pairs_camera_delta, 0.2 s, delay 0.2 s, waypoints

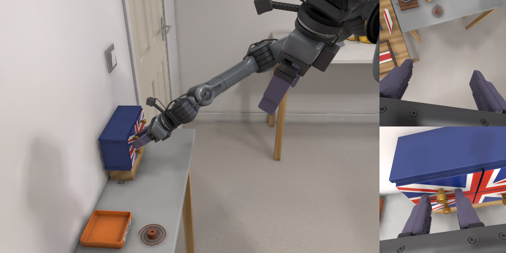R -180 49 1220, -78 48 40, 11 -52 85, 40. L 159 -62 611, -23 67 71, 54 -52 67, 94. Base. Camera 819, -5 -85 -52

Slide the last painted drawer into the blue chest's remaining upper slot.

R: position x=+12 y=-3 z=-3 rotation rx=+0.3 ry=+0.1 rz=-0.2 grip=-1 | L: position x=+0 y=+0 z=+0 | base forward=+0 left=+0 turn_left=+0.0
